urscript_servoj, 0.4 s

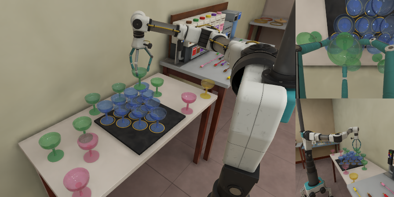R joints 83 58 -70 86 84 -101 -18, 619 -449 256, 0 0 -100, 71 71 0, 87, tips 0 -49 199, 43 25 200, -43 25 199. Torso joints 344. Base. Camera 76 495 771, 38 -74 -55, -89 -46 0
servoj([1.4420, 1.0157, -1.2190, 1.5093, 1.4616, -1.7692, -0.3200])
rq_move(129)
set_thumb([0.000, -0.049, 0.199])
set_index([0.043, 0.025, 0.200])
set_middle([-0.043, 0.025, 0.199])
set_torso([0.344])
set_base([0.000, 0.000, 0.0000])

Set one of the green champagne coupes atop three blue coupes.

servoj([1.4269, 1.0244, -1.2500, 1.5167, 1.4588, -1.7252, -0.3180])
rq_move(151)
set_thumb([0.000, -0.045, 0.199])
set_index([0.038, 0.021, 0.199])
set_middle([-0.038, 0.021, 0.199])
set_torso([0.345])
set_base([0.000, 0.000, 0.0001])
